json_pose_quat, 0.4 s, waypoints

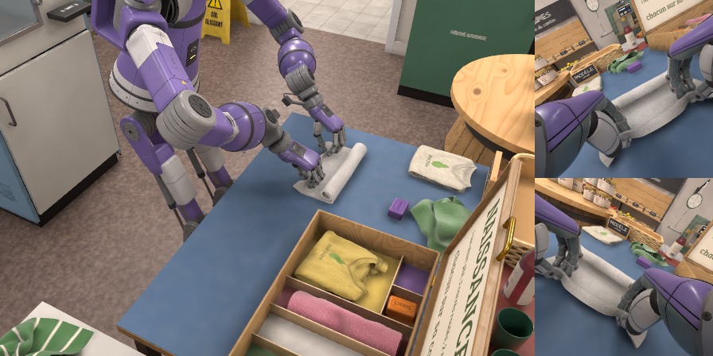R 441 -64 816, 8 17 -98, 99 9 10, 4, tips 16 41 121, 21 59 124, 4 63 124, -12 60 122. L 441 72 816, 9 -16 -98, -99 8 -10, 2, tips 16 -42 121, 21 -59 124, 4 -60 123, -13 -60 121. Base. Camera 786 -1007 1699, -33 67 -66, 89 45 0
{"right": {"position": [0.441, -0.064, 0.816], "rotation": [0.025, -0.669, -0.738, -0.090], "gripper": 0.004, "thumb": [0.016, 0.041, 0.121], "index": [0.021, 0.059, 0.124], "middle": [0.004, 0.063, 0.124], "ring": [-0.012, 0.060, 0.122]}, "left": {"position": [0.441, 0.072, 0.816], "rotation": [0.023, 0.671, -0.736, 0.090], "gripper": 0.002, "thumb": [0.016, -0.042, 0.121], "index": [0.021, -0.059, 0.124], "middle": [0.004, -0.060, 0.123], "ring": [-0.013, -0.060, 0.121]}, "base": [0.000, 0.000, 0.000]}

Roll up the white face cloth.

{"right": {"position": [0.444, -0.064, 0.814], "rotation": [0.026, -0.669, -0.737, -0.089], "gripper": 0.000, "thumb": [0.020, 0.073, 0.103], "index": [0.020, 0.038, 0.115], "middle": [0.005, 0.051, 0.120], "ring": [-0.012, 0.057, 0.121]}, "left": {"position": [0.445, 0.071, 0.814], "rotation": [0.025, 0.672, -0.735, 0.089], "gripper": 0.000, "thumb": [0.020, -0.072, 0.104], "index": [0.020, -0.037, 0.115], "middle": [0.005, -0.050, 0.120], "ring": [-0.013, -0.057, 0.121]}}
